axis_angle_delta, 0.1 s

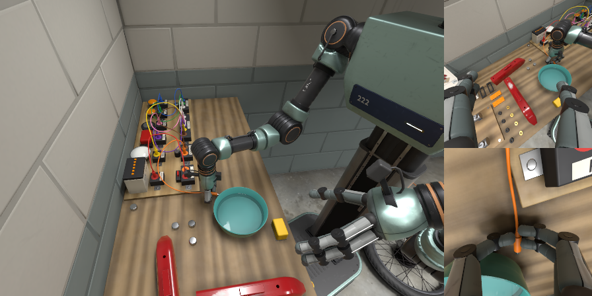R 523 -244 8, -8 -3 -100, -56 -82 7, 4, tips 0 -12 128, 12 8 130, -12 10 130. L 499 116 362, 56 -56 -61, -79 -57 -22, 126, tips 0 75 145, 12 -74 147, -12 -74 147. Base. Camera 741 214 710, -37 -64 -67, -88 48 2

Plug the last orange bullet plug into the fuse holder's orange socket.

right position: -2.0 -1.2 2.9; rotation: -0.31 -0.94 0.16 3.2; gripper: 0.0; thumb: 0.0 1.2 -0.8; index: 0.0 -1.0 -0.6; middle: 0.0 -1.1 -0.7
left position: 0.0 0.0 0.0; rotation: 0.79 -0.61 0.05 0.1
base: 0.0 0.0 0.0
